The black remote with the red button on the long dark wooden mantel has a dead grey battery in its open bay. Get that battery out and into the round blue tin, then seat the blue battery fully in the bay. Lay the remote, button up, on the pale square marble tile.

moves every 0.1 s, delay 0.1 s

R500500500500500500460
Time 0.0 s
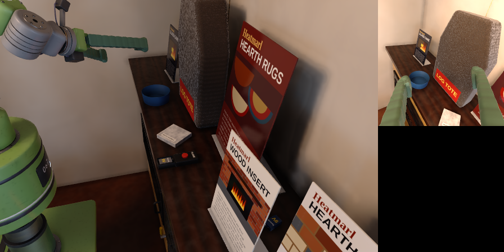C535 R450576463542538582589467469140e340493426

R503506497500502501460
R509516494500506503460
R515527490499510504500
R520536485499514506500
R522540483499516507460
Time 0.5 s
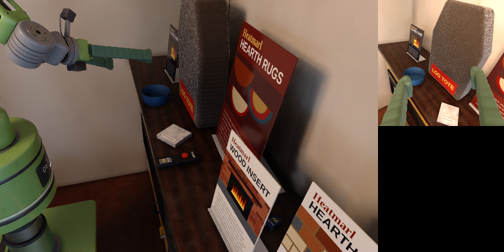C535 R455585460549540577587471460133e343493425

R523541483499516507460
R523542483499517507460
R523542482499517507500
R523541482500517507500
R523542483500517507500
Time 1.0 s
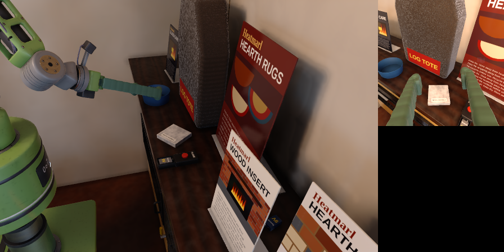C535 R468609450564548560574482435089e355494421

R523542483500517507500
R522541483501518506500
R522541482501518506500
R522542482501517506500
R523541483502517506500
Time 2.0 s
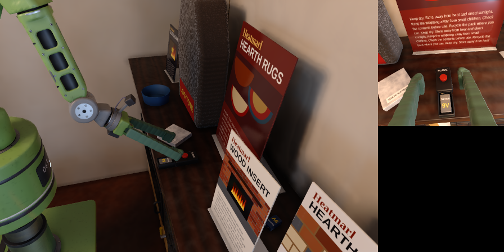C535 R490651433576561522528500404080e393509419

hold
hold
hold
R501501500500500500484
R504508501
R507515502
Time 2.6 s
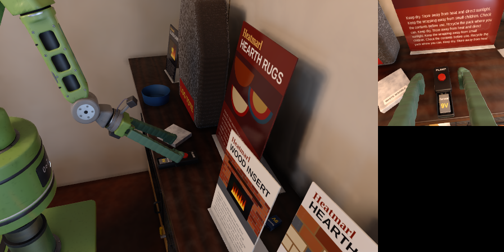C535 R491652432576562521527500404081e395510420

R510521502500501499500
R509523502
R506518502
R503512501
R500506500
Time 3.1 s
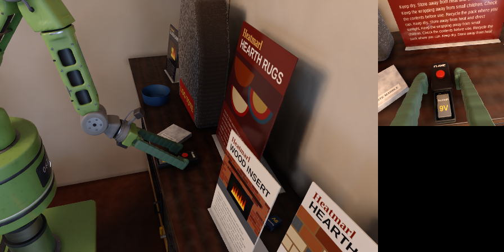C535 R495662434576561520526500403064e406518420

hold
hold
R500500500500500501473
hold
R500500500500500500500
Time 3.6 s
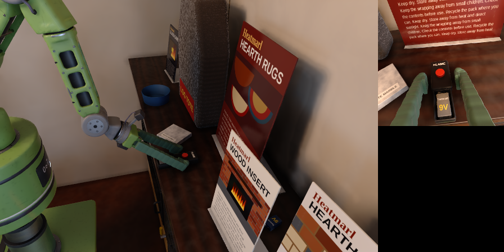C535 R495663434576562520526500403064e407519419

hold
hold
hold
hold
hold
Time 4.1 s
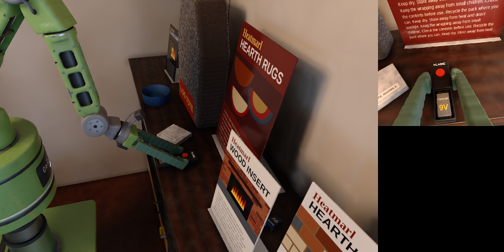C535 R495663434576562520526500403048e407519419

hold
hold
hold
hold
R500488500501500500500
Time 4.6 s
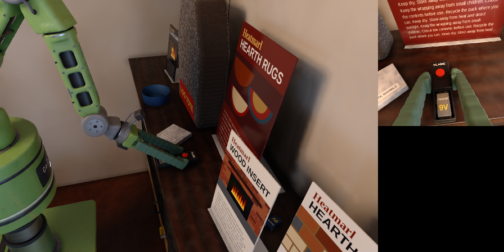C535 R495663433576562520526500403047e407519419

R500474501503500499500
R498462506505500499500
R496457514508500499500
R493467529511500499500
R489482543513500499500
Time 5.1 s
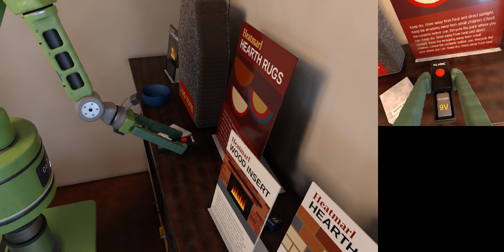C535 R494646438577558526525509404047e395510420

R488492550514500500500
R488495551514500501500
R487496550514499501500
R487497551515498501500
R487497551515498502500
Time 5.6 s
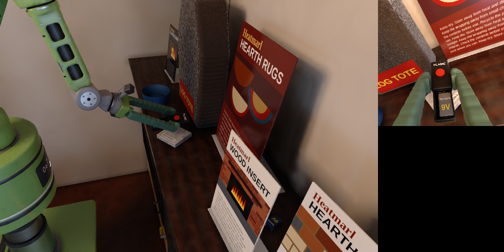C535 R486642466577550539524534409047e393508430

R487497550515498502500
R487498551515498502500
R487499551515497502500
R488499551515497503500
R487499550516497504500
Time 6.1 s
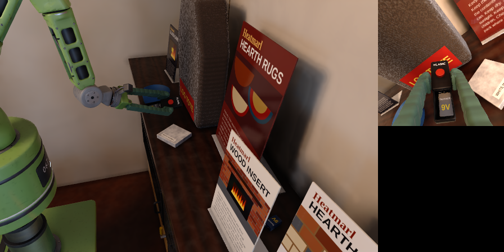C535 R479641494574540554525559423047e398513442

R487499551516496504500
R488499551516496504500
R488500551516496505500
R487500550516495505500
R488500550516495505500
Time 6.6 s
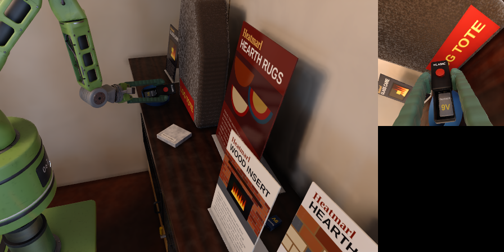C535 R472641523567527569522581446047e403522458

R488501550516494506500
R488501551515494507500
R488501550515494507500
R488501550515493507500
R488501547515493507500
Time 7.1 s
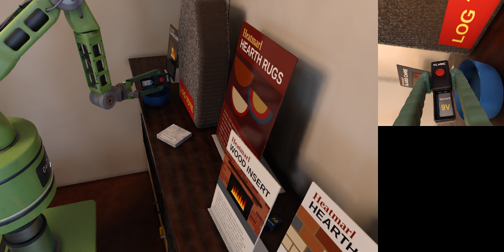C535 R466641552556512582515596475047e407534474

R491501537512494507500
R493500526508496505500
R496499513
R499500503
R501499500500499500500
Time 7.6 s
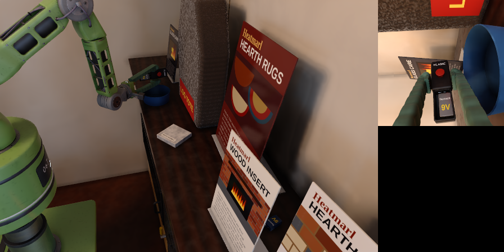C535 R462642567549504587508599492047e408544484

hold
hold
R500500499509501517500
R500500499518502533500
R500500500518502531500
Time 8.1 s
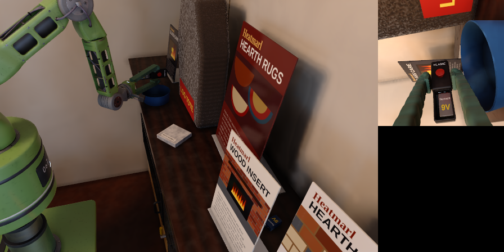C535 R462642567549504587490599502047e408544484

R500500500514501524500
R500500500511501520500
R500499500509501517500
R500499500508500515500
R500500500507500513500
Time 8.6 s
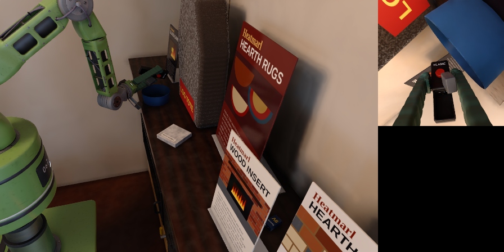C535 R462642567549504587450583525047e408544484

R500500500507500511500
R500500500506501510500
hold
hold
hold
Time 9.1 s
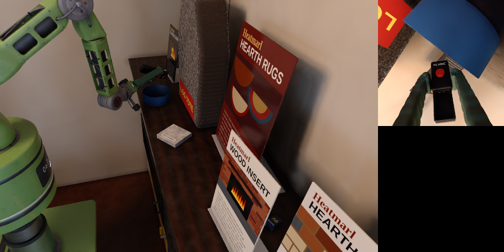C535 R462642567549504587438571533047e408544484

R501499494495500495500
R503497486489501490500
R505495478484502485500
R506494473480502481500
R507495469478502480500
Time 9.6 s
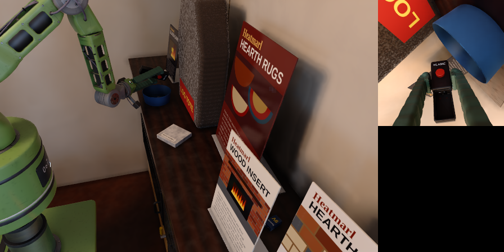C535 R464640560552511585453586518047e406538480

R508496464478502480500
R510497458478502482500
R512499453478503483500
R512501449479503485500
R512503449482504488500
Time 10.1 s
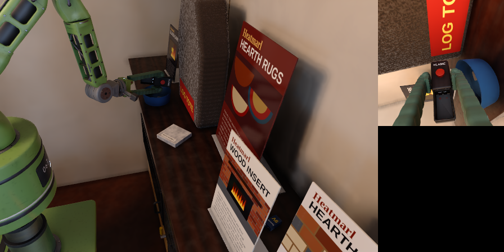C535 R469639536562525575486597479047e402525467

R512505449484504490500
R512506449485504491500
R513506449484504492500
R514506449483504492500
R513506449482503493500
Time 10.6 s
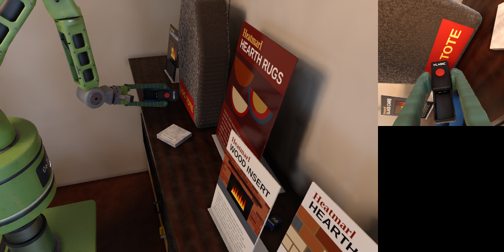C535 R476642508571534561501587450047e402519453

R514506449482501493500
R514506449481500493500
R515506449479500494500
R514506450478499495500
R514505450478498495500
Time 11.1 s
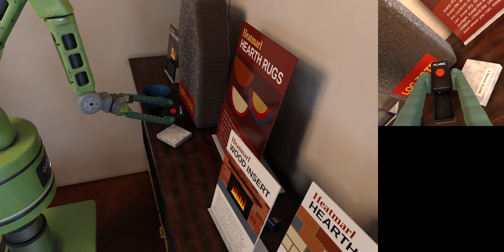C535 R484645479576545547512562422047e401515438

R515506449478497496500
R516506450478497497500
R515506450478496497500
R515506450478496498500
R515510451479495499500
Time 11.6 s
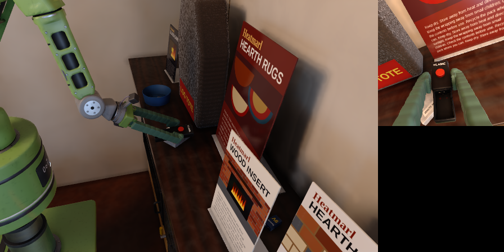C535 R492649451577555532522523405047e398512426

R514515455481495499500
R511524470487497499500
R506530488494500500500
R503524498498501500500
R500515500499500500521
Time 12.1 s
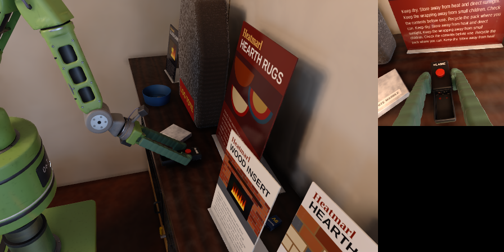C535 R498661434575562523528500404047e404517419

R499506500500500500500
hold
R500500501
hold
hold
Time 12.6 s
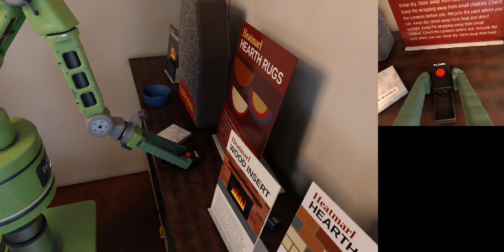C535 R498663434576561522528500404056e408520419

hold
hold
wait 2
R502488498500501501500
R504474494500502501500
R507463486500505501500
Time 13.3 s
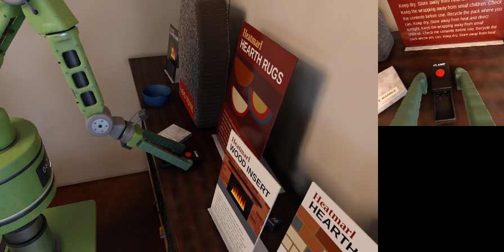C535 R498663434576562522528500404068e406518419

R511458477501509502500
R513457473501511503500
R513457471500512504500
R514457470499512504500
R515458469499513503500
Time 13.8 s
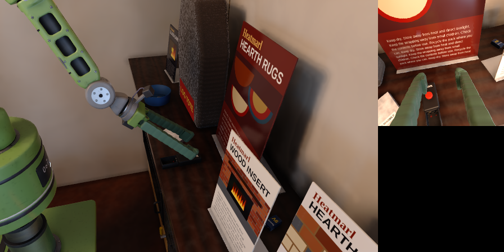C535 R504639422575565510512502401068e387505421

R515459468499514503500
R515460469498513503511
R517459468497514503500
R519459466497515503500
R521459465496515502500
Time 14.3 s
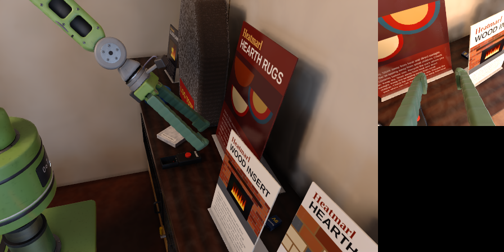C535 R512616405571570490487499401068e377501422

R523461464495514500500
R527465465495512500500
R530469466494511500500
R533473466494510500500
R535476467495509500500
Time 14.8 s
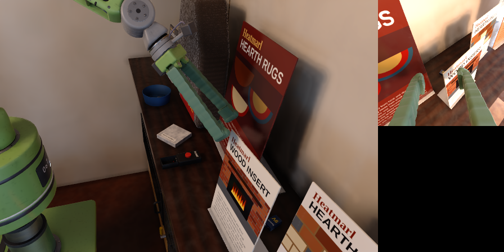C535 R526596386564570468463491407079e384503422

R538481467497507500500
R541488469498505501500
R544498472499504502500
R545510476502504501500
R540526482504505501500
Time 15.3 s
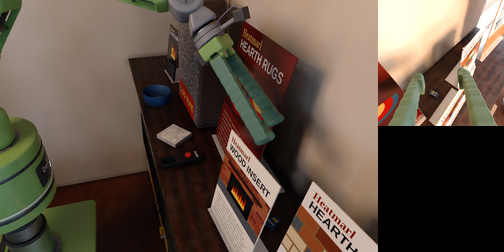C535 R547588369556572458452486413079e406519417

R532537488505506501500
R523544493506507501500
R514548495507507501500
R507549496507507502500
R504547498506507502500
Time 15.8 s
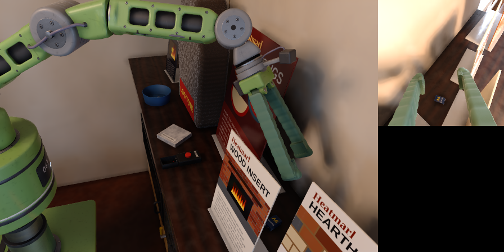C535 R562610363546580461443494418079e429548411

R502545501505507502500
R500541502504506502500
R499537501503505502500
R498535501503505501500
R497533501503505501500
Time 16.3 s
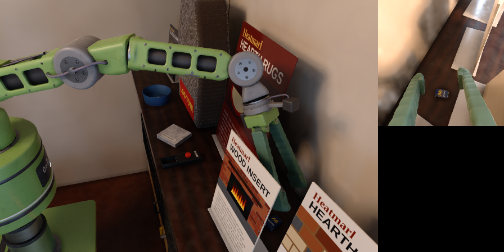C535 R563634363538585464433498426079e437567410

R497529501502504501500
R498525501502504501500
R498520501501503501500
R498512500
R500503500500501500500
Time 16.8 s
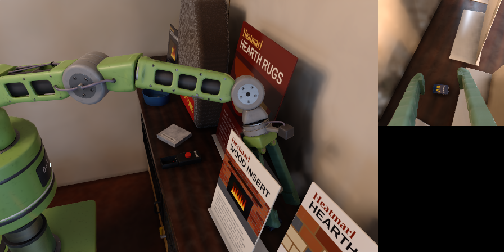C535 R561650363533587464427499431079e439576409

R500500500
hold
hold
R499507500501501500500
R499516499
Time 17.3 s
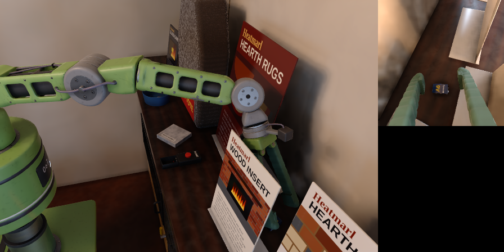C535 R561650363533587464427499432079e439577410

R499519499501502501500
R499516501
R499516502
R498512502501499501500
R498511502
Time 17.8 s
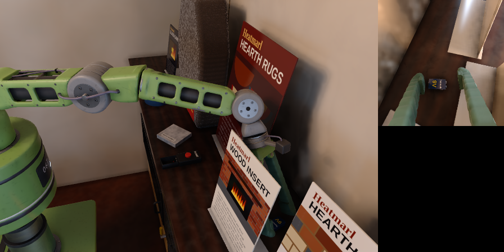C535 R561659363531588465425500434079e440581409

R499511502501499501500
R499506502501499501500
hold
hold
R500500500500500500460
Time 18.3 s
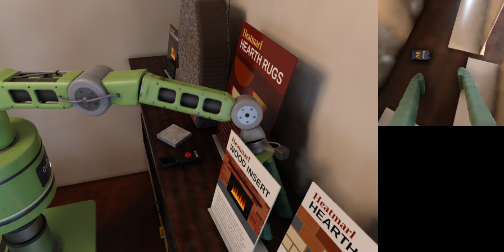C535 R560663364530589467426500433079e440584409

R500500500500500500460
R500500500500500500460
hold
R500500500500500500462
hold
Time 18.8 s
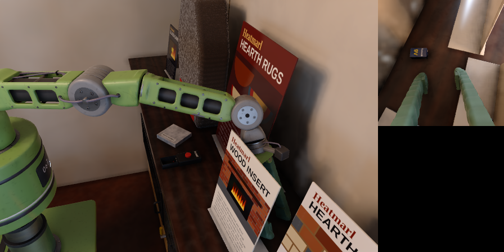C535 R560663364530589467426500433060e440584409

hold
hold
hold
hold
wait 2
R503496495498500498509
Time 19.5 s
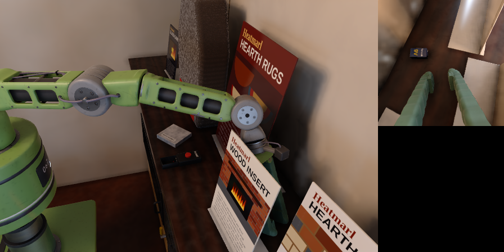C535 R560663364530589467426500433035e440584409

R507491490495501495525
R509487488492501494500
R510486487490501493540
R510485487489501492540
R509484487489500491540
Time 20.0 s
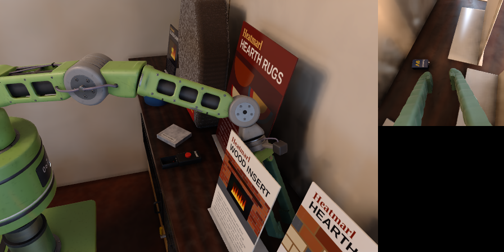C535 R564659359537582457425499434045e439575410

R510485487489500490540
R510488488489499491540
R509493491490498491540
R509497494492498492538
R509502495494498493500
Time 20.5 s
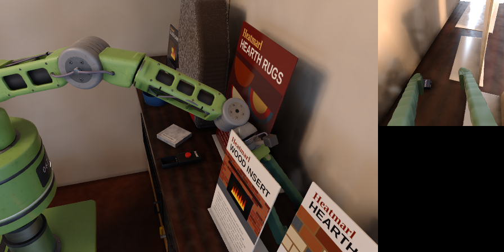C535 R569652352550564443426499433089e437566413

R511505496495497493500
R511508496497497494500
R509509496498498495500
R506506497
R502502499499499499500
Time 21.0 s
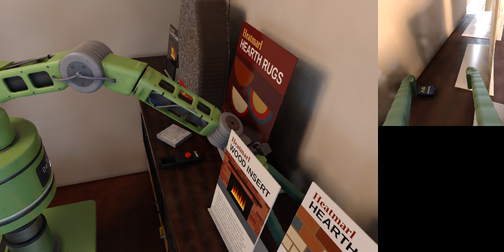C535 R574655350560554440429502430118e438570412

R500499500
hold
R501501500
R506503501499497499500
R511505501497494499500
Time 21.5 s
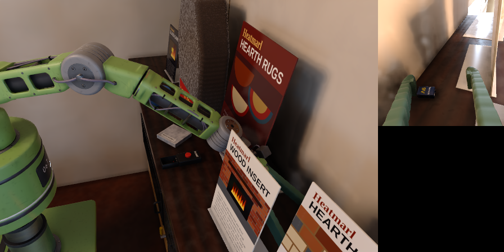C535 R575655350561552440429502429118e438570412

R512507501497494499500
R511507501497495498500
R507508500498497498500
R504509500499498499500
R502509499
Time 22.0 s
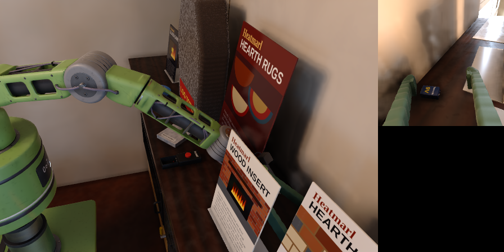C535 R580659350567548444436500423118e439576411

R501508499
R501504499
hold
hold
R500500500500500500486
hold
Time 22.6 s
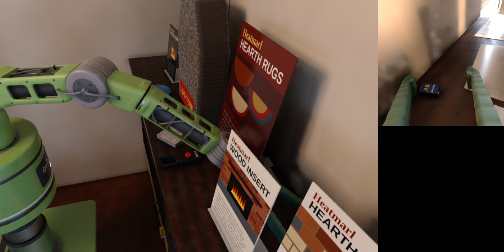C535 R581662350568548444437500423118e440579410

hold
hold
hold
hold
hold
hold
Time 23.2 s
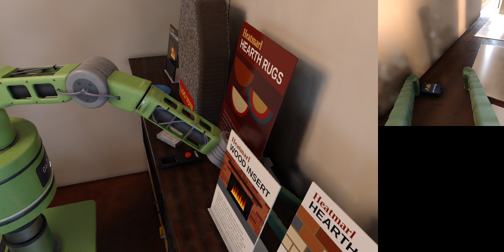C535 R581662350568548444437500423104e440579410

R499500500500500500487
hold
R498501500500500500478
R497501500500501500500
R497500500500501500481
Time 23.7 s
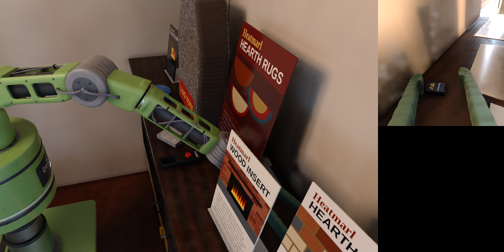C535 R580662350568548444437500423080e440578410

R497499501
R496500501500501500478
R497500501
R498500501500501500481
R498500500
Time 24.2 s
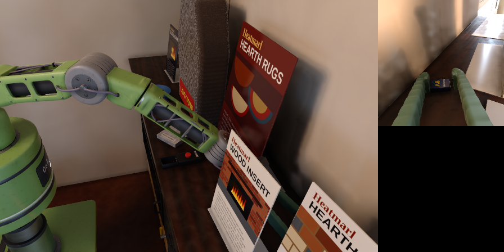C535 R578662351567548443435500424051e439576411

hold
hold
R500500501500500500490
hold
hold
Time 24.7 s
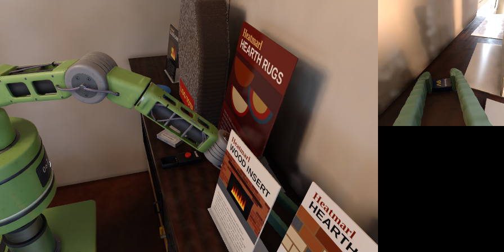C535 R578662351567548443435500424044e439576411

hold
R499493499500501501500
R498485498500502502500
R498481498
R499480499501502502500
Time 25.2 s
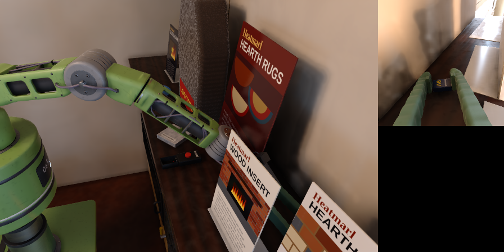C535 R578659350565548442434499425044e439574412

R499481499501502502500
R499480499500502502500
R498481499500501502500
R499482500500501502500
R499482500500502502500
